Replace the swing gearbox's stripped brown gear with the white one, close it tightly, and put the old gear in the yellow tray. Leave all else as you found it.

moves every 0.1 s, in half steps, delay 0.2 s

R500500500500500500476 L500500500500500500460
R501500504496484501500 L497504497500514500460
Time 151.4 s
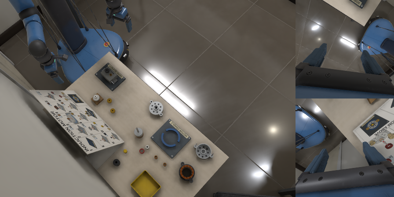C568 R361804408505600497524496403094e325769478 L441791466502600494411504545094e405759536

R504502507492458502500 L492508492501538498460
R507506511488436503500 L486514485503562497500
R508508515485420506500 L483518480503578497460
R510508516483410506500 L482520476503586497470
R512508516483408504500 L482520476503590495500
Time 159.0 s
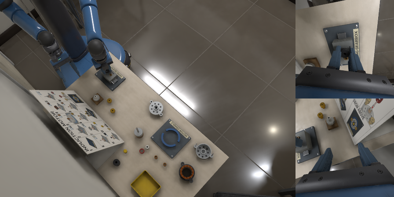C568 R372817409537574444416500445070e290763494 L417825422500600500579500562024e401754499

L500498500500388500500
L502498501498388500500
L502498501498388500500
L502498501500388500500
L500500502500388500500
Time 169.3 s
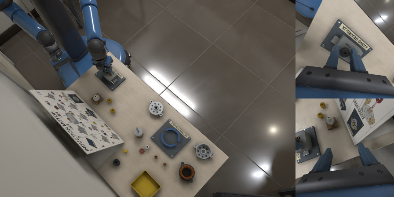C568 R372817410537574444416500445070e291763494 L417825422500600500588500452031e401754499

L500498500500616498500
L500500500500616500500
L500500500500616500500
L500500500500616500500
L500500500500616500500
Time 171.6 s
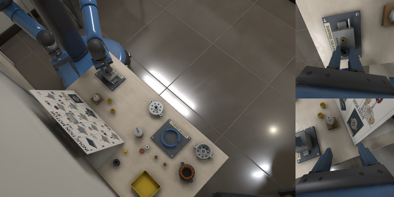C568 R372817410537574444416500445070e291763494 L417825422500600500412500453023e401754499

L500502500500384502500
L500502500499382502500
L502502500498382500500
L502502501500382500500
L500502502500382500500
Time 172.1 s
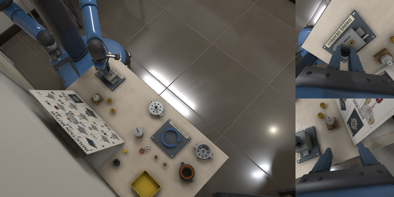C568 R372817409537574444416500445070e290763494 L417825422500600500513500401023e401754499

L500502502500382500500
L500502502498382500500
L500502502498384500500
L500502502500384502500
L501502504500382502500
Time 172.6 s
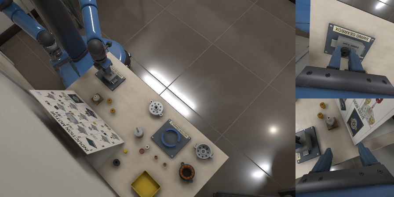C568 R372817409537574444416500445070e291763494 L417825421501600499595499468023e401754499

L499502504500382502500
L499502502500384502500
L499502502499384502500
L499502502499384502500
L499502502499384502500
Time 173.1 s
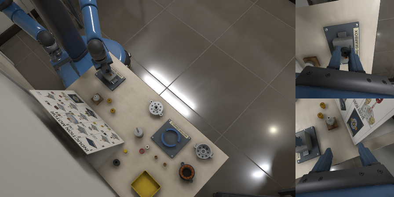C568 R372817409537574444416500445070e291763494 L417825421501600500577499563023e401754499

L499502502500384502500
L499502502499384502500
L498502500499384502500
L498502500500384502500
L498502500500384500500
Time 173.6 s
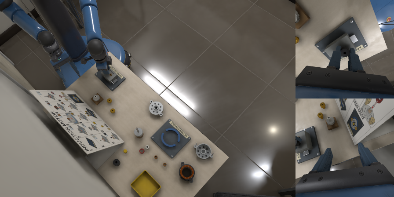C568 R372817410537574444416500445070e291763494 L418825422500600500477500597023e401754499

L498502500498384500500
L498502500498384500500
L498502500498392500510
L498502500500432500508
hold
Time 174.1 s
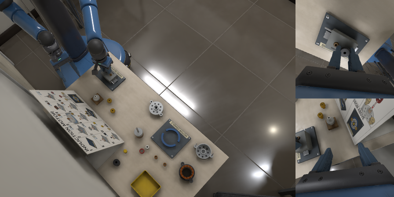C568 R372817410537574444416500445070e291763494 L417825422501600500401501513023e401754499

hold
L501498498498508500500
L500498498498550500500
L500498500500594500500
L500500502502612500500
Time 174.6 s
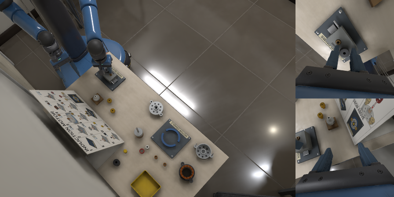C568 R372817409537574444416500445070e290763494 L417825422500600499401500511031e401754499

L500500500502614500500
L500500500500616500500
L500498500500618500500
L500498500500616500500
L500500500500616500500
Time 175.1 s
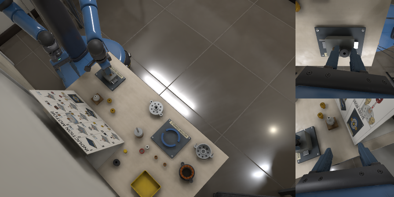C568 R372817409537574444416500445070e290763494 L417825422500600500463500593031e401754499

L500500500500616498500
L500500500500616498500
L500500500500616500500
L500500500502616500500
L500500500502616500500
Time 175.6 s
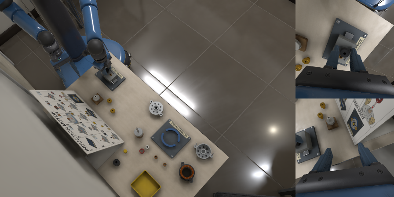C568 R372817410537574444416500445070e291763494 L417825422500600499567500574031e401754499

L498500500500616500500
L500498500500616498500
L500498502500616498500
L500500502500616500500
L500500500502616500500
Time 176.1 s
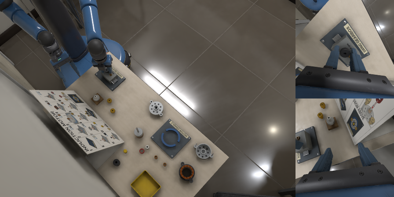C568 R372817409537574444416500445070e291763494 L417825422500600499596499472031e401754499

L500500500501616498500
L500500500500616500500
L500500500500616500500
L500498500500616498500
L500498500500616500500
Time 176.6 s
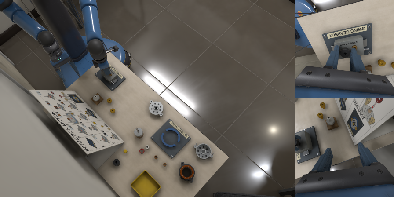C568 R372817409537574444416500445070e290763494 L417825422500600500517500401031e401754499

L500500500500616500500
L500500500500616500500
L498500500500608498484
L500500500500566498500
L500500500500522500500
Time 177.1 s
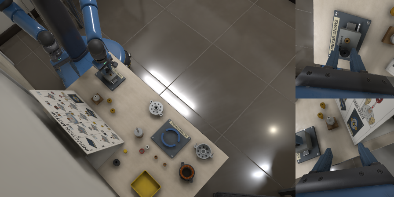C568 R372817409537574444416500445070e291763494 L417825422500600500414500449031e401754499

hold
hold
hold
hold
hold
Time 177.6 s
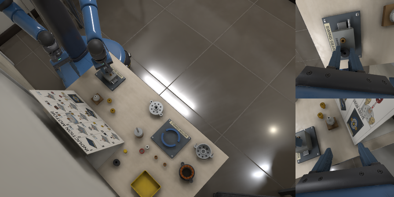C568 R372817410537574444416500445070e291763494 L417825422500600500409500458024e401754499

L500498500500450500500
L500498500500400500500
L500498500500386500500
L500498500500386502500
L500498500499384502500
L500498500498382500500
